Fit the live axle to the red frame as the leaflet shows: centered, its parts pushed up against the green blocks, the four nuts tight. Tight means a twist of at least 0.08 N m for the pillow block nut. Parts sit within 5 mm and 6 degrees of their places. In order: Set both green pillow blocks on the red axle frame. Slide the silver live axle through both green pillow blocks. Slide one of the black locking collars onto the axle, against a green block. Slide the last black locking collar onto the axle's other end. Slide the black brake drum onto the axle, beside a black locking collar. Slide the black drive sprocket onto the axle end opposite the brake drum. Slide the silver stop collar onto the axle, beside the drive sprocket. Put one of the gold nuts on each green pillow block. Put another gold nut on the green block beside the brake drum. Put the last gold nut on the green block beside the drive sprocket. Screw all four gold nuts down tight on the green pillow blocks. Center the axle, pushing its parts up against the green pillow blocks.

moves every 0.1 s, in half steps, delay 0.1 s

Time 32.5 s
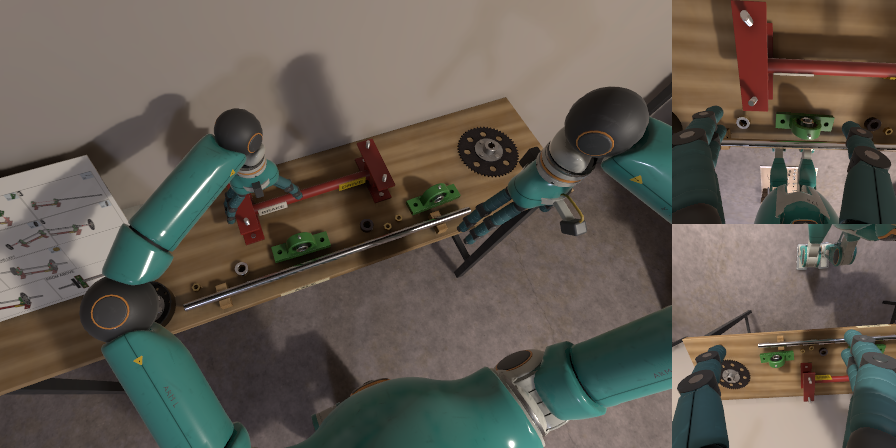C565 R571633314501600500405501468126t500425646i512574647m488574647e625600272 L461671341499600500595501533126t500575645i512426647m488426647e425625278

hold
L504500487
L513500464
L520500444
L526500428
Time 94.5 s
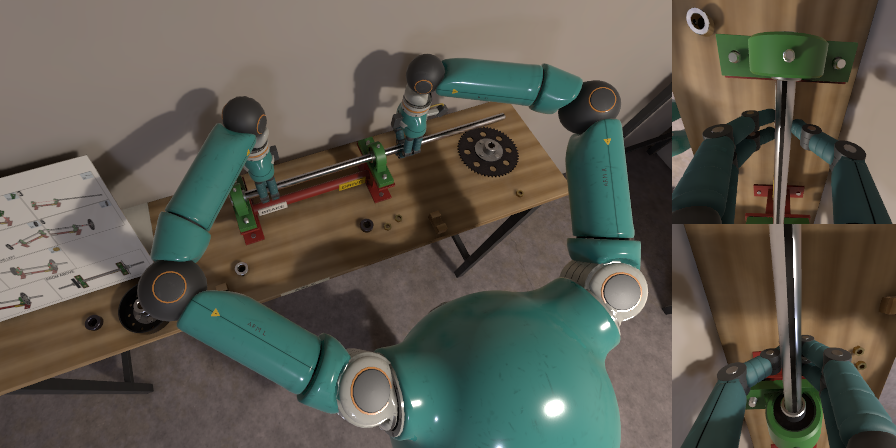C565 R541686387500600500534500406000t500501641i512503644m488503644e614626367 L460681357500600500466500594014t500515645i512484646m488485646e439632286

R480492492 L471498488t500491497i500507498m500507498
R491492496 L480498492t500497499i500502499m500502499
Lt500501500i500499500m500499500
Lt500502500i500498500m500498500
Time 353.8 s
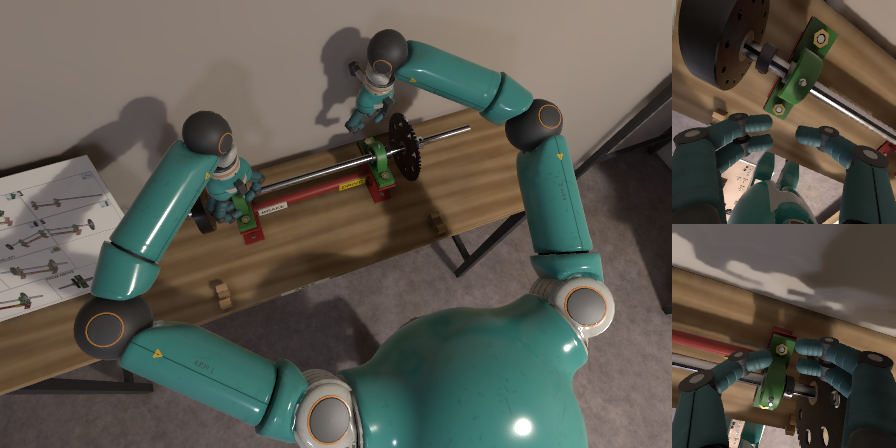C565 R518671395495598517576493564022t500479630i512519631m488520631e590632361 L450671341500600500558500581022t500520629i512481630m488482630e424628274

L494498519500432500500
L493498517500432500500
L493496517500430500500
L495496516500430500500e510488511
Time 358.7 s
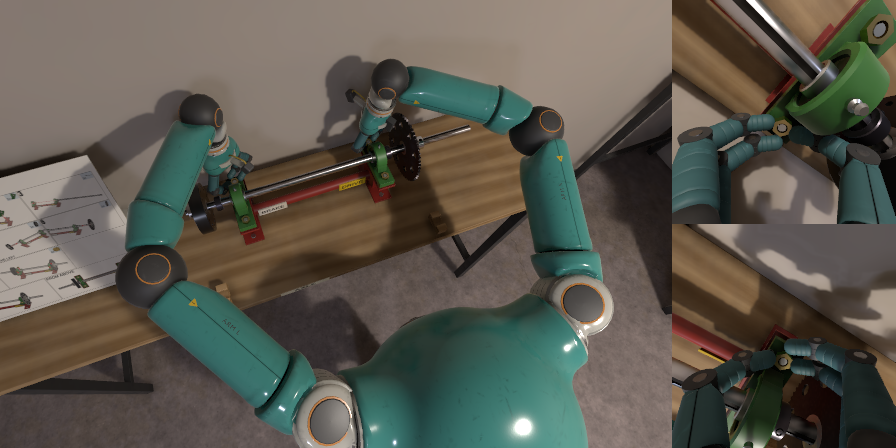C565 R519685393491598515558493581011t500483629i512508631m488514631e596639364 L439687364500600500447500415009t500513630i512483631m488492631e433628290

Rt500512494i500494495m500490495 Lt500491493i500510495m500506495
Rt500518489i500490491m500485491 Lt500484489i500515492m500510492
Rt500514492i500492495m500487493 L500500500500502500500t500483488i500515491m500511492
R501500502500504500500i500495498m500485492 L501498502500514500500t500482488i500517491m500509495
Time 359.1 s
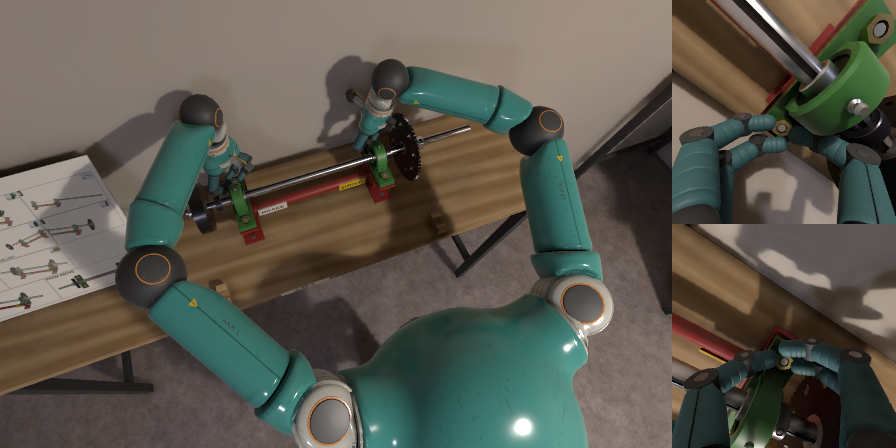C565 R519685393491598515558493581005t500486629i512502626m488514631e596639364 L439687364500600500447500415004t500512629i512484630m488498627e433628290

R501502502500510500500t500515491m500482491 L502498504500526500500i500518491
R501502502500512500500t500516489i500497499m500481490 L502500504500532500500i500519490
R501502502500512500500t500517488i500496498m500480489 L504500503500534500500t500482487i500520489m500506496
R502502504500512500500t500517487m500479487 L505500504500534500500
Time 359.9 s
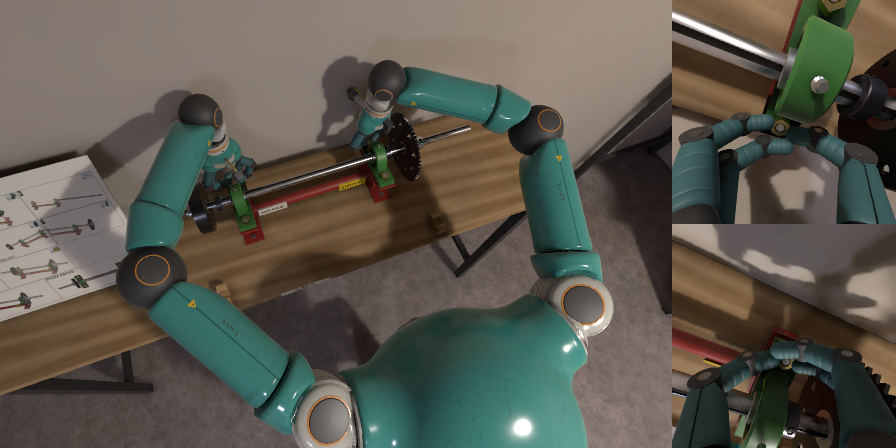C565 R519685393493598516569493572001t500487629i512496625m488515632e595638364 L439687364500600500418500442001t500510629i512483631m488502625e432630290

R504502503500514500500t500519486i500495497m500477486 L505500502500534500500e502496499
R504502503500514500500 L505500502500536500500
R504502503500512500500 L506500503500534500500
L506500503500522500500
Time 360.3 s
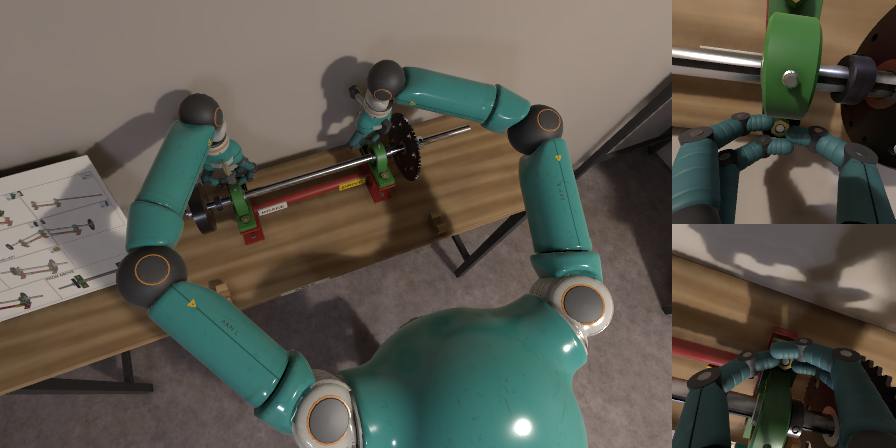C565 R519685393494598517576493565001t500487630i512496625m488515632e595638364 L439687364500600500407500463001t500510629i512483631m488503625e432629290

Rt500515490i500496497m500482490 Lt500486491i500517492m500505498
Rt500505497i500499499m500493497 Lt500495497i500506497m500502499
Rt500499500i500501500m500501500 Lt500501500i500499500m500499500
Rt500498500i500502500m500502500 Lt500502500i500498500m500498500
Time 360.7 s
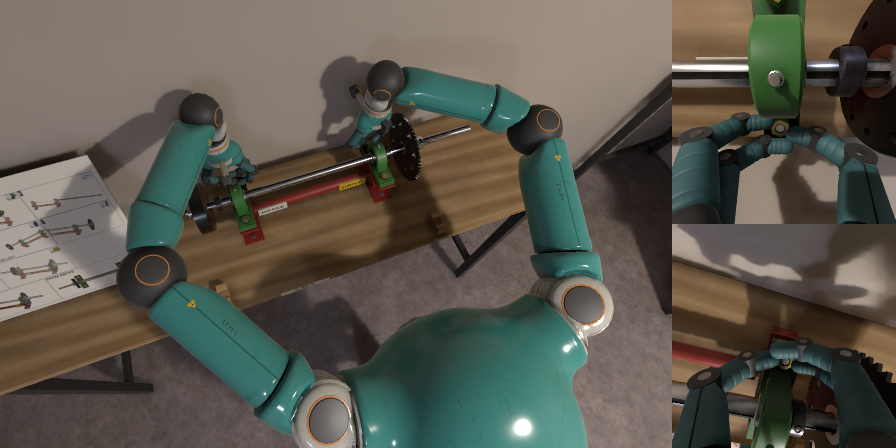C565 R519685393495598517577493563001t500487630i512496625m488514632e594638364 L439687364500600500404500472001t500511630i512482632m488503626e432630290

Rt500497500i500503500m500504500 L504502503t500503500i500496500m500496500
Rt500496500i500505500m500505500 Lt500503500i500495500m500495500
Rt500491501i500518503m500507499 Lt500507499i500492499m500483502
Rt500491501i500518504m500503499 Lt500507499i500493499m500483503
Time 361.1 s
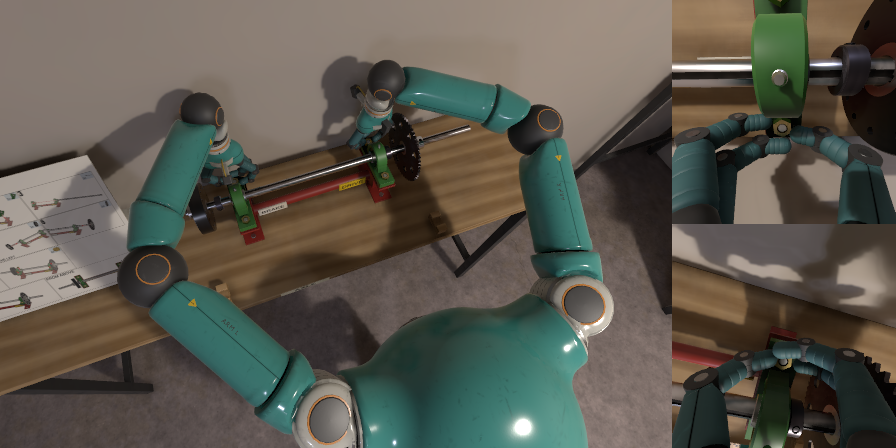C565 R519685393495598517578493563007t500484630i512499625m488518632e595638364 L440687365500600500404500472009t500515630i512480632m488499626e433630290

Rt500496499i500516504m500502498 Lt500506499i500494499m500486504
Rt500501499m500498499 Lt500502500i500499500m500492503
Rt500503499i500504502 Lt500499500i500504500
Ri500502501 Li500507500
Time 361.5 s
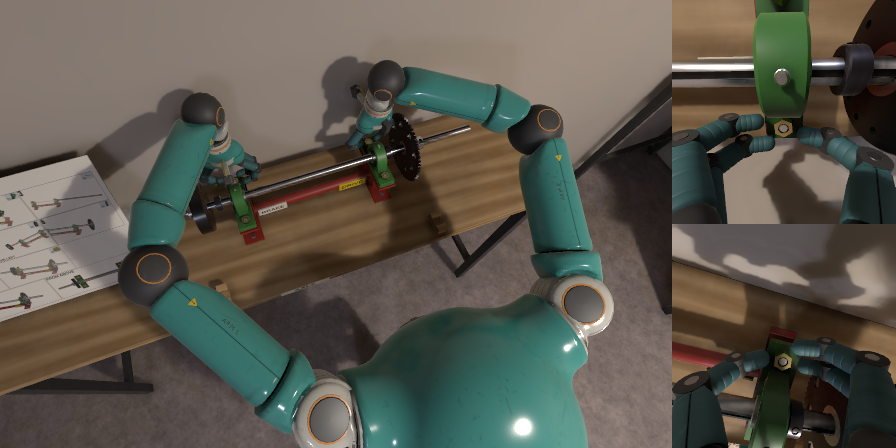C565 R519685393495598517578493563024t500477630i512517629m488521631e595638364 L440687365500600500404500472027t500522629i512473631m488483630e433630290

Li500507500
hold
R498498501 L497498499i500506499
R498482501 L497484499
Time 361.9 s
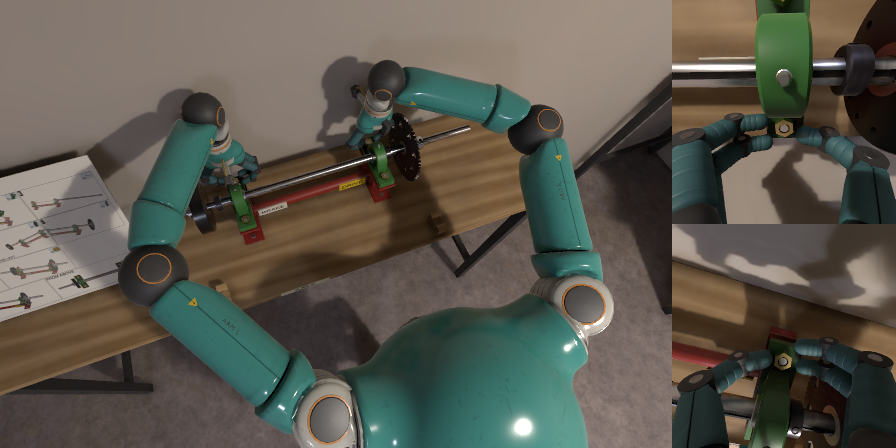C565 R520685393495598517577493563022t500479629i512518630m488519631e595638364 L440687365500600500404500472024t500520629i512477631m488482630e433630291

R498464501 L500466500
R497450504 L505450502i500501500
R497448506 L508444503i500499500
R495452507 L506450503
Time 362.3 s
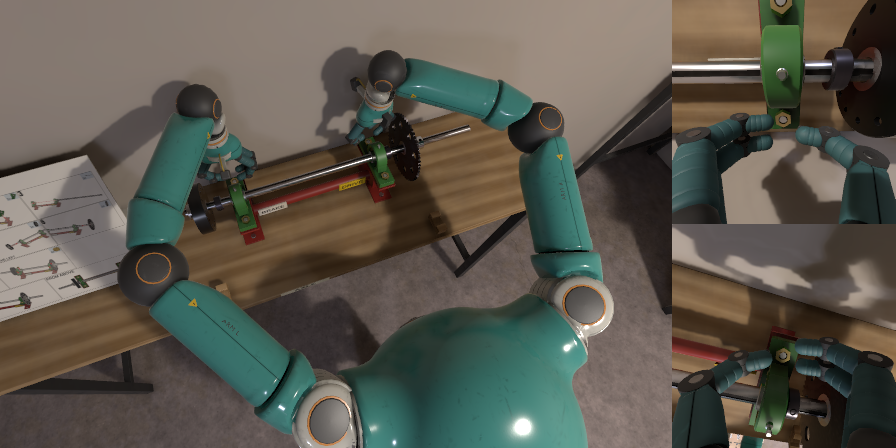C565 R519679394495598517578493563022t500479629i512518630m488519631e593635363 L440681365500600500404500472021t500520629i512482630m488482630e434628291

R495462507 L506460503
R498478505 L504478503
hold
R500500500
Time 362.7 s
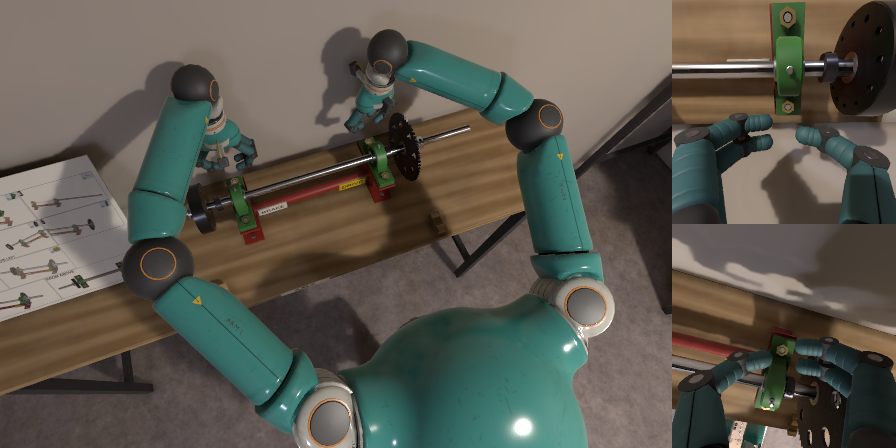C565 R518670395495598517578493563022t500479629i512518630m488519631e590631361 L441672365500600500404500472022t500520629i512481631m488482630e436625292

hold
hold
R503516496500488500500
R503534492500476500500
R504542491500470500500
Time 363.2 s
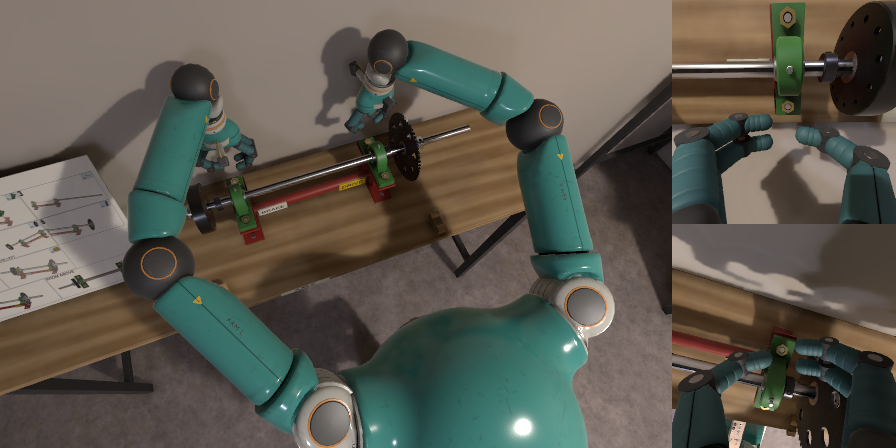C565 R518673395494598516574493567022t500479629i512518630m488519631e592633362 L441672365500600500404500472022t500520629i512481631m488482630e436625292

R504540491500470500500
R503540494500480500500
R501538497500492500500
R500530500
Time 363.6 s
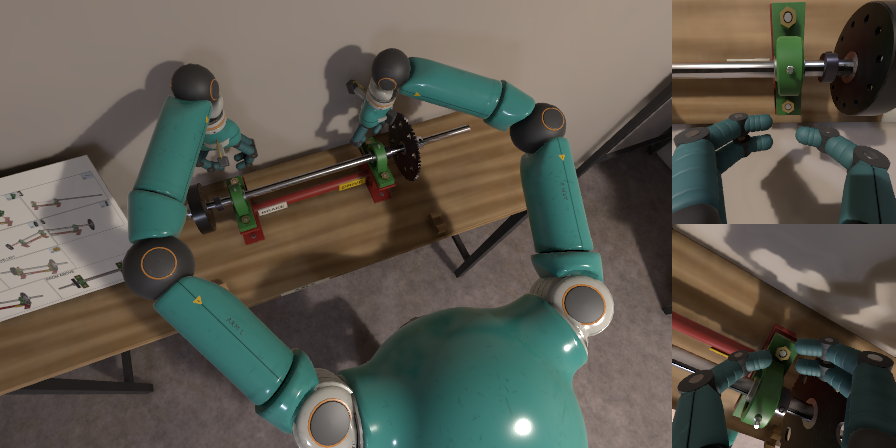C565 R519681393491598515561493579022t500479629i512518630m488519631e596638364 L441672365500600500404500472022t500520629i512481631m488482630e436625292

R500522500
hold
hold
hold
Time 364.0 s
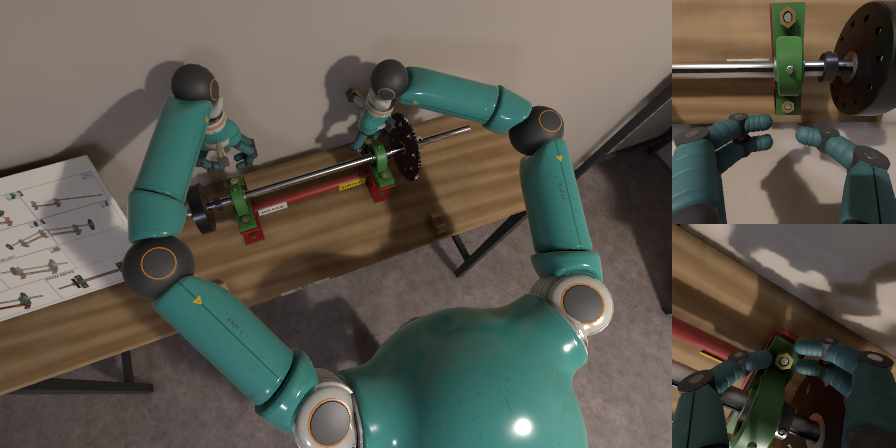C565 R519685393491598515561493579022t500479629i512518630m488519631e596639364 L441672366500600500404500472022t500520629i512481631m488482630e436625292

R500500500t500505500i500495500m500495500
hold
Rm500495500
Rt500503500i500495500m500495500
Rt500503500i500495500m500495500
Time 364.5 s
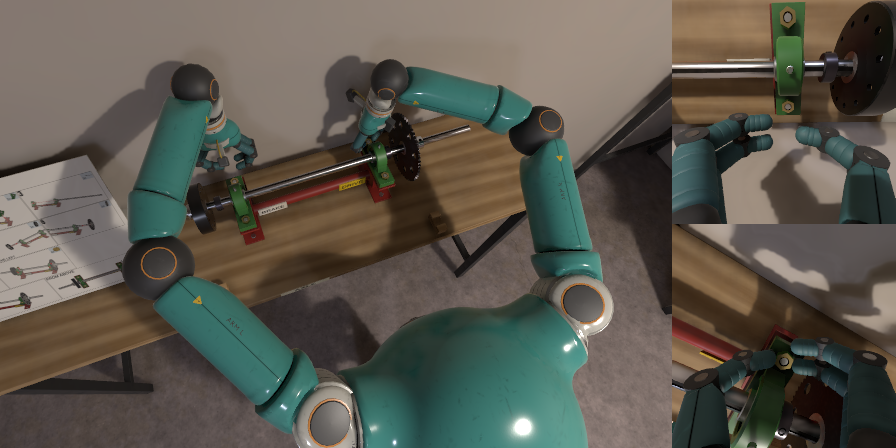C565 R519685393491598515561493579013t500484629i512514630m488515631e596639364 L441672365500600500404500472022t500520629i512481631m488482630e436625292

Rt500503500m500500499
Rt500498500i500495500m500500499
Ri500495500
hold
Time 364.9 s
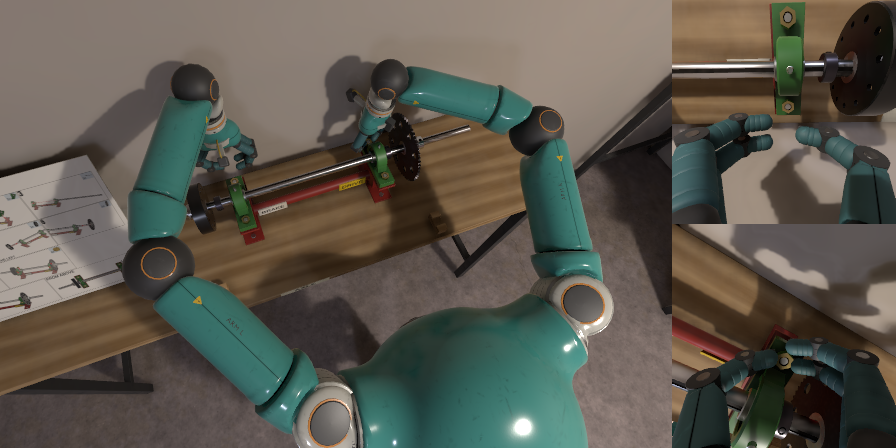C565 R519685393491598515561493579010t500485630i512509630m488514631e596639364 L441672365500600500404500472022t500520629i512481631m488482630e436625292

Rt500504498i500499499m500497499
Rt500512494i500494496m500491496
Rt500518489i500489492m500486492
Rt500515491i500492494m500487493
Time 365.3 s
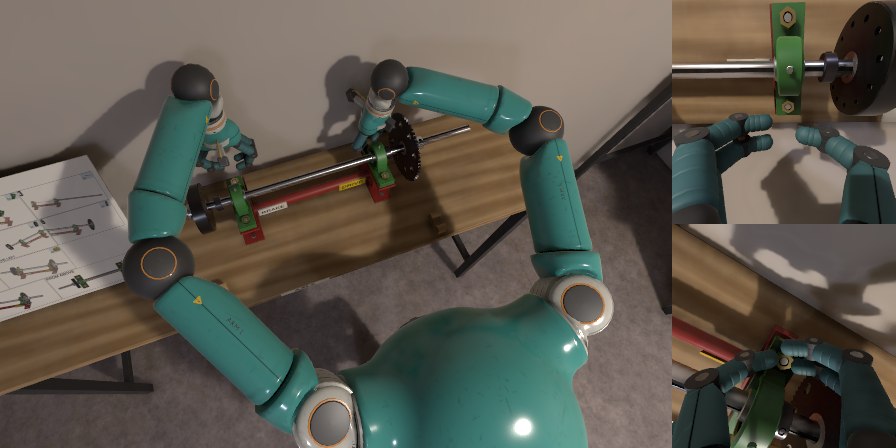C565 R519685393491598515561493579006t500486629i512504628m488514631e596639364 L441672365500600500404500472022t500520629i512481631m488482630e436625292

Rt500514492i500495498m500486493
R502500504500506500500t500515490i500497499m500483491
R502500504500520500500t500517489i500496499m500482490
R502502504500530500500t500518487i500495497m500480489
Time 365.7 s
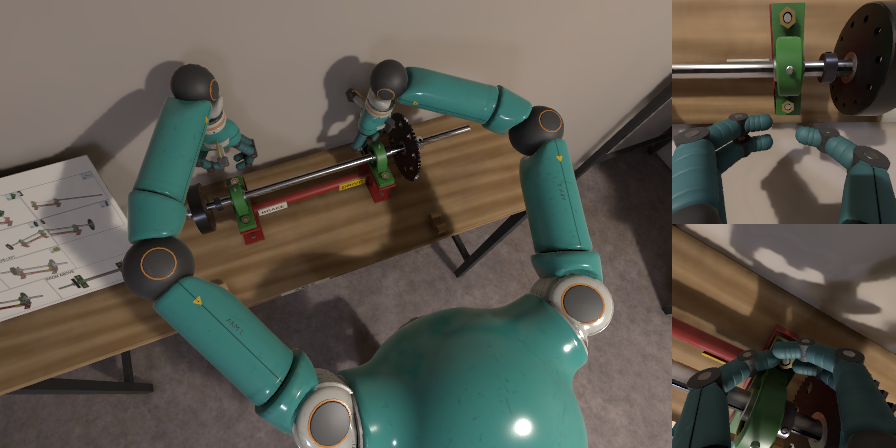C565 R519685393492598515563493577002t500487630i512498625m488515631e596639364 L441672365500600500404500472022t500520629i512481631m488482630e436625292

R505502504500534500500
R505502504500526500500t500519487i500494497m500478488
R504502503499514498500t500519486
Rt500510494i500497499m500488495
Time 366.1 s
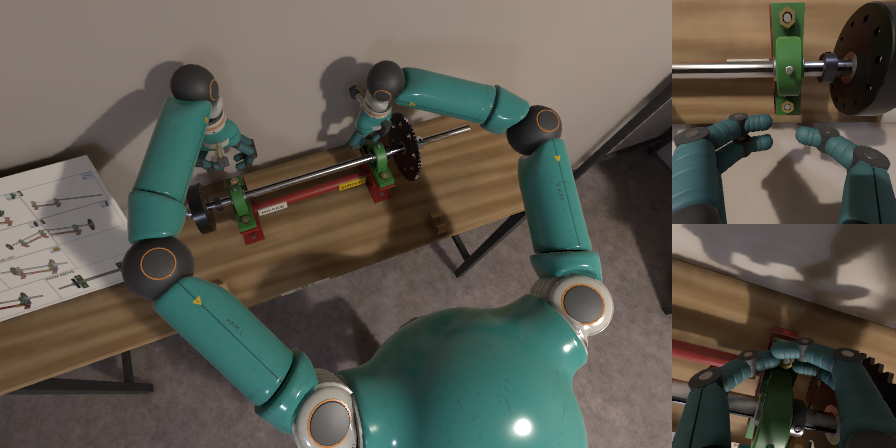C565 R519685393495598517578493563001t500488630i512497626m488515632e594638364 L441672365500600500404500472022t500520629i512481631m488482630e436625292

Rt500500499i500500499m500500499
R504502503500500500500t500498500i500502500m500501500
Rt500497500i500503500m500503500
Rt500496500i500505500m500505500
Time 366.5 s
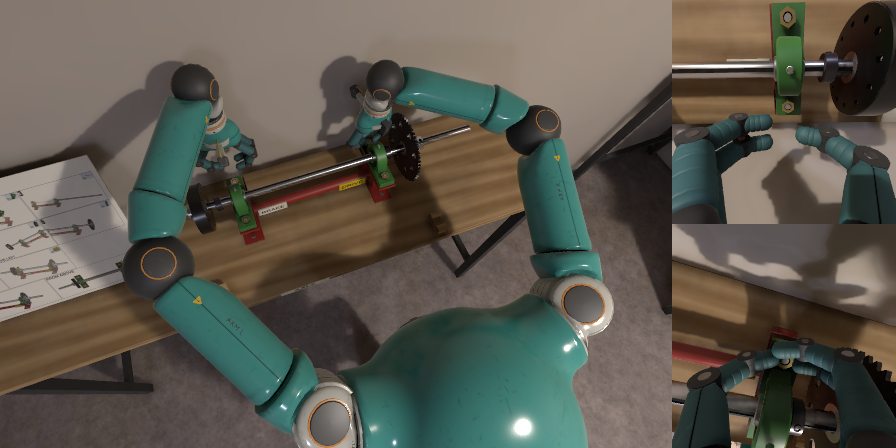C565 R519685393495598517578493563003t500486630i512498626m488516632e594638364 L441672365500600500404500472022t500520629i512481631m488482630e436625292

Rt500492501i500514502m500508500
Rt500491500i500517503m500504499
Rt500496499i500515504m500500499
Rt500500499i500510503m500497499
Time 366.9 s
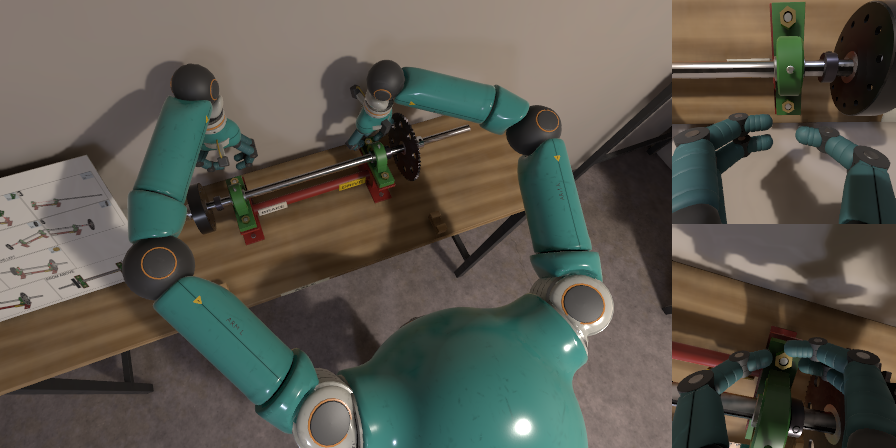C565 R519685393495598517578493562022t500478630i512513628m488522631e594638364 L441672366500600500404500472022t500520629i512481631m488482630e436625292

hold
Ri500503501
hold
R500490500
R500474500
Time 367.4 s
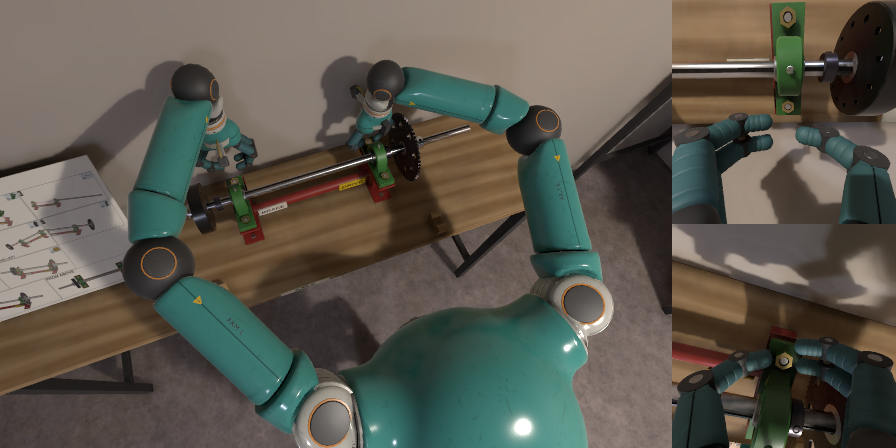C565 R519685393495598517578493563022t500480629i512518630m488519631e594638364 L441672366500600500404500472022t500520629i512481631m488482630e436625292

R497458504
R495448507
R495448507
R496454509e487474489
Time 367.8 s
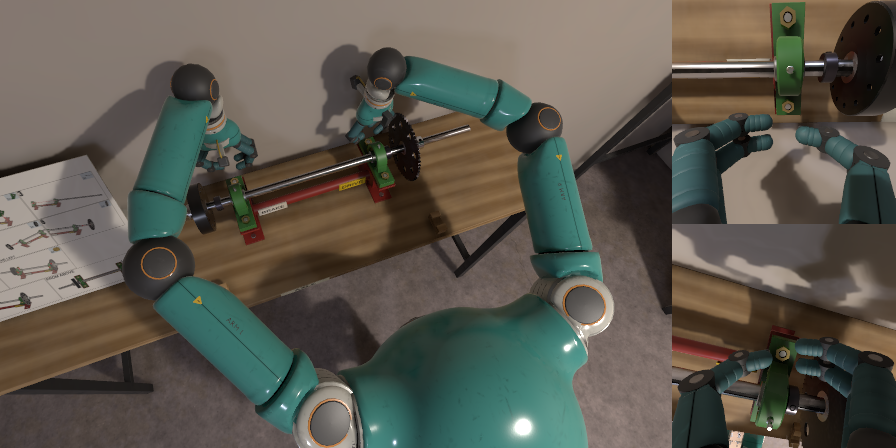C565 R519677394495599517578493562022t500480629i512519630m488519631e592635363 L441672365500600500404500472022t500520629i512481631m488482630e436625292

R497468506
hold
hold
hold
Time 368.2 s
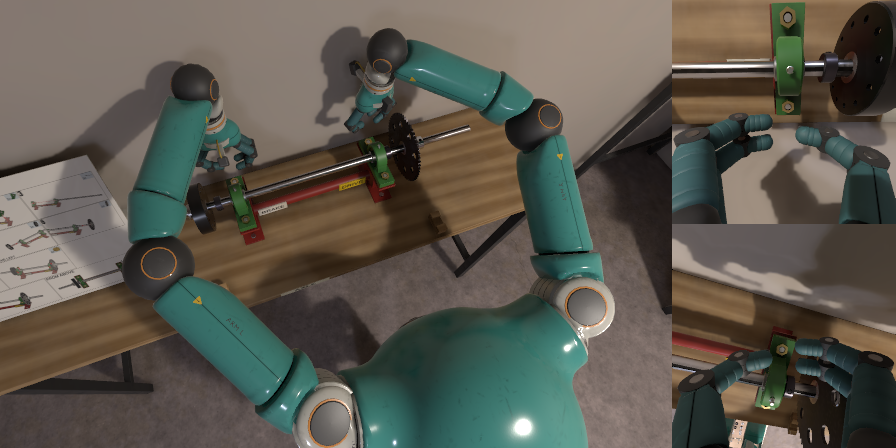C565 R518670395495599516578493563022t500480629i512519630m488519631e590631361 L441672365500600500404500472022t500520629i512481631m488482630e436625292

hold
hold
R501516497500488500500
R503534494500476500500
R505542493500470500500
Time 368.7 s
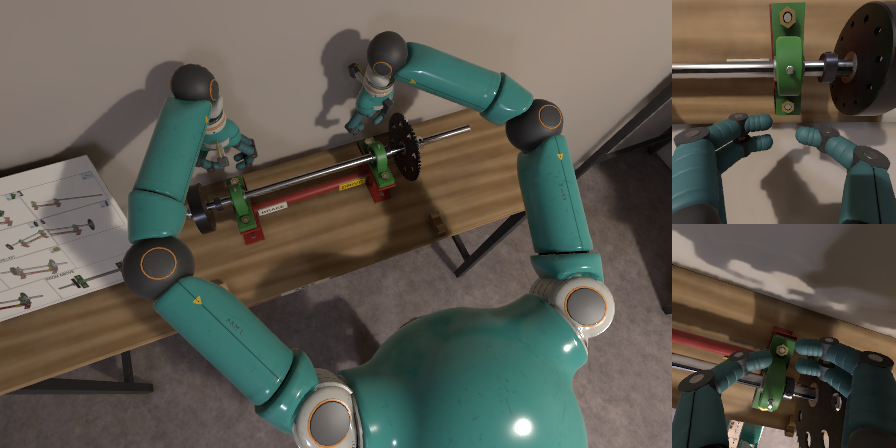C565 R518673395495599516574493567022t500480629i512519630m488519631e591632361 L441672365500600500404500472022t500520629i512481631m488482630e436625292

R504540491501470502500
R502540495501480502500
R501538497500490500500
R502530499
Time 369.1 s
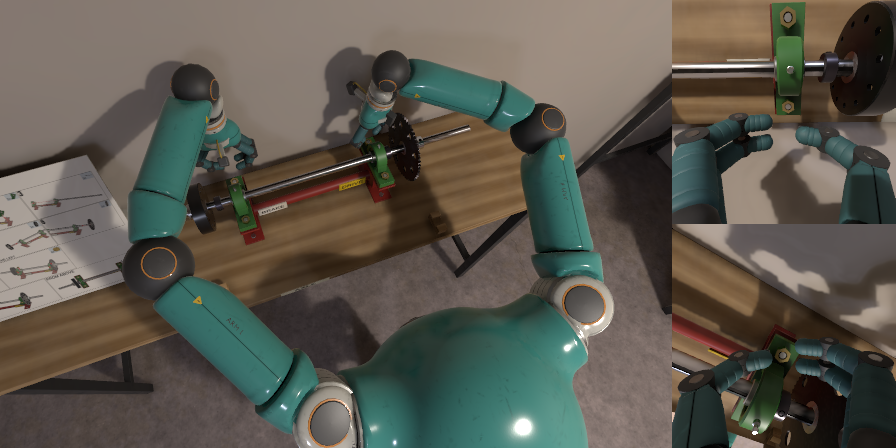C565 R519681393491598515561493579022t500480629i512519630m488519631e595637363 L441672365500600500404500472022t500520629i512481631m488482630e436625292

R500520500
R500512500
hold
hold
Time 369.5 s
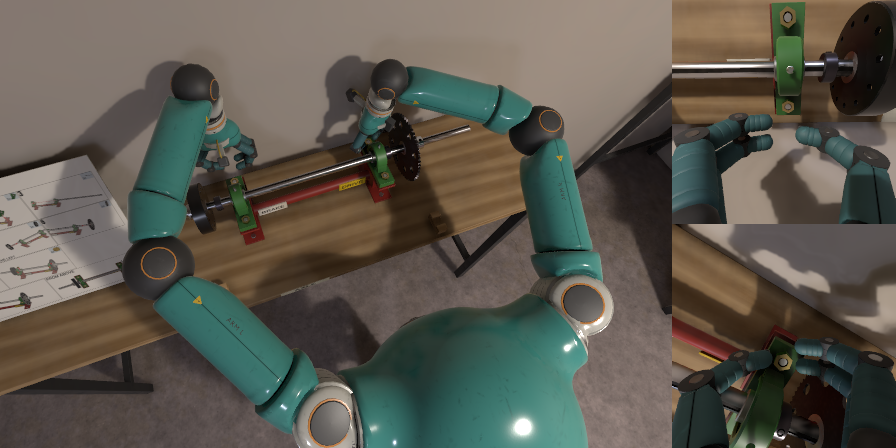C565 R519685393491598515560493579022t500480629i512519630m488519631e596639364 L441672365500600500404500472022t500520629i512481631m488482630e436625292

Rt500504500i500496500m500495499
Rt500505500
Rt500505500i500495500m500495500
Rt500504500i500495500m500495500
Rt500503500i500495500m500495500
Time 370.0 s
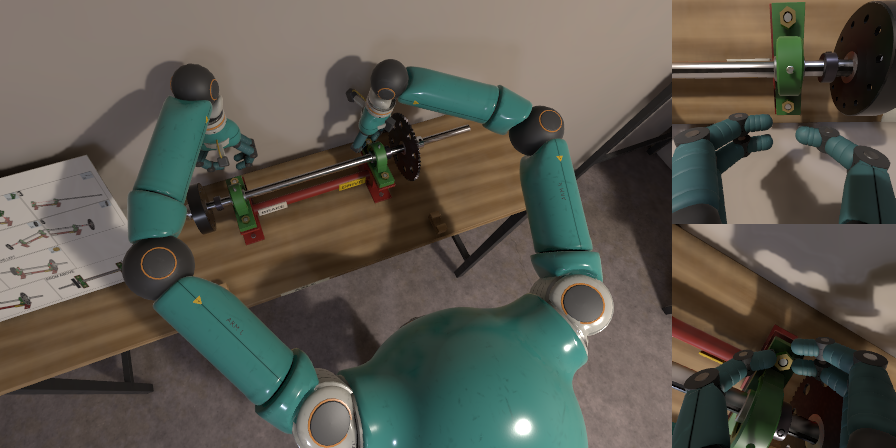C565 R519685393491598515560493579013t500484630i512515630m488514631e596639364 L441672365500600500404500472022t500520629i512481631m488482630e436625292

Rt500498500i500495500m500499500
Ri500495500
Ri500495500m500500499
Ri500495500
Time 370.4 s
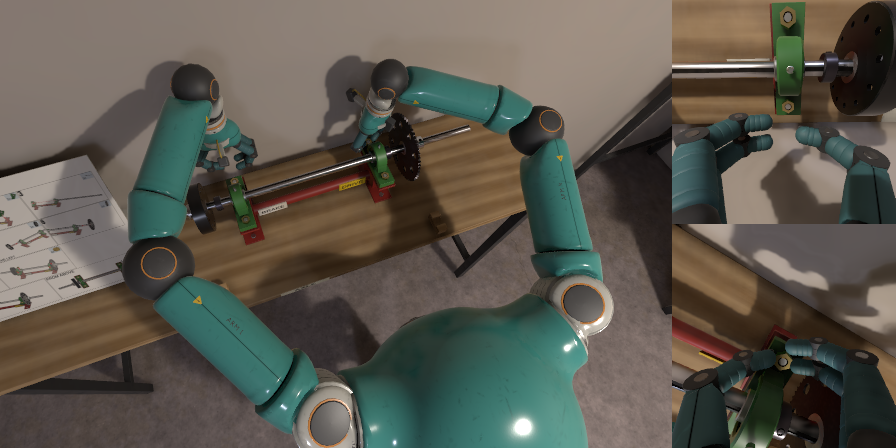C565 R519685393491598515560493579011t500483630i512509630m488514631e596639364 L441672366500600500404500472022t500520629i512481631m488482630e436625292

Rt500502499i500501500m500499499
Rt500509496i500496497m500493497
Rt500515491i500491494m500488494
Rt500516490i500489493m500486492
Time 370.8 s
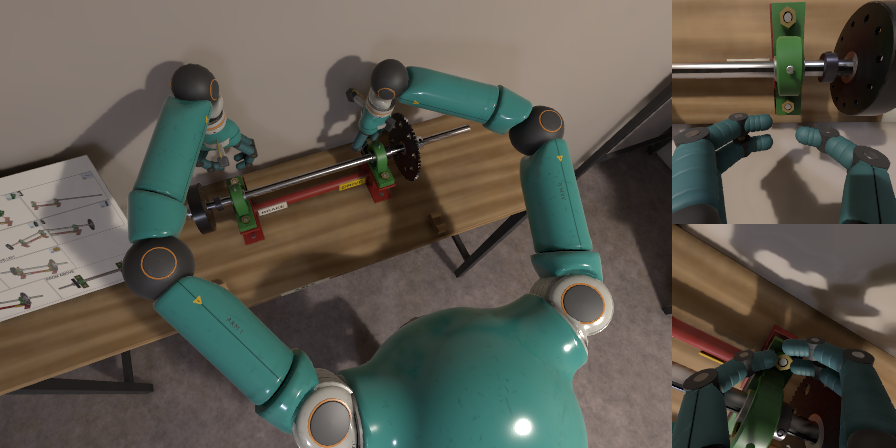C565 R519685393491598515560493579008t500485629i512506629m488514631e596639364 L441672365500600500404500472022t500520629i512481631m488482630e436625292

R500500500
R500500500500502500500t500517488i500494497m500482490
R501500502500514500500t500518487m500480489
R502500504500526500500t500519487i500495498m500479489
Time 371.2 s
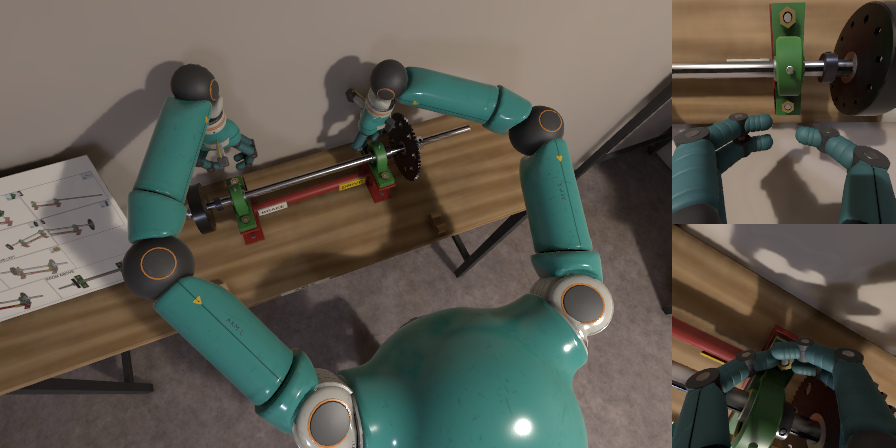C565 R519685393492598516564493577002t500487629i512497624m488515631e596639364 L441672365500600500404500472022t500520629i512481631m488482630e436625292

R502502504500532500500m500478488
R504502503500530500500t500519486i500495497
R504502503500520500500
Rt500515490i500496498m500482490
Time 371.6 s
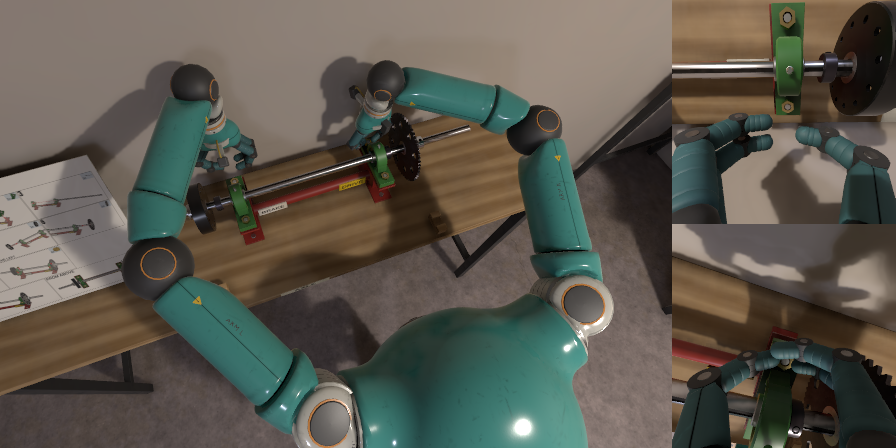C565 R519685393495598517577493564001t500487630i512496625m488515632e594638364 L441672365500600500404500472022t500520629i512481631m488482630e436625292

Rt500505497i500499499m500493497
Rt500499500i500501500m500501500
Rt500498500i500502500m500502500
Rt500497500i500504500m500504500
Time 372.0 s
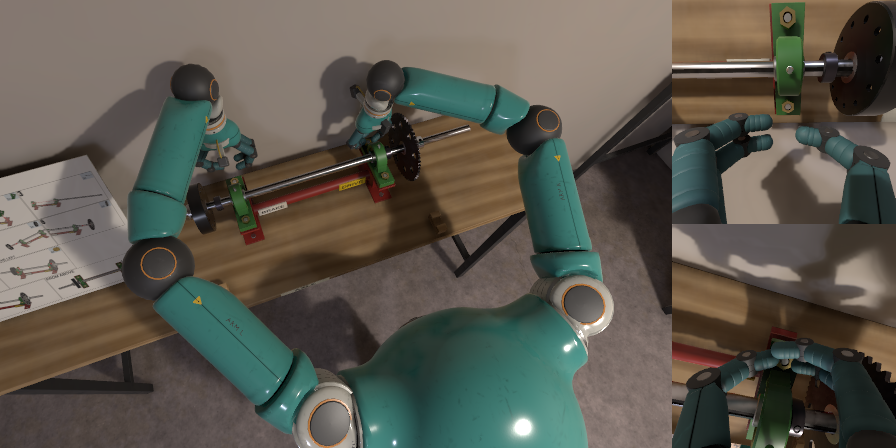C565 R519685393495598517578493562003t500486630i512497625m488515632e594638364 L441672365500600500404500472022t500520629i512481631m488482630e436625292

Rt500496500i500505500m500505500
Rt500491501i500517503m500507499
Rt500491501i500517505m500503499
Rt500497499i500515504
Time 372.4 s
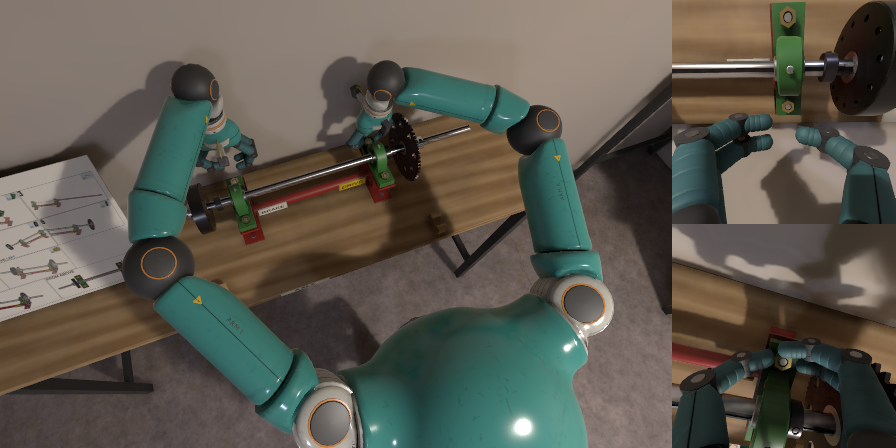C565 R519685393495598517578493562020t500478630i512510627m488521632e594638364 L441672366500600500404500472022t500520629i512481631m488482630e436625292

Rt500501499i500509503m500498499
Rt500503499
hold
hold
hold
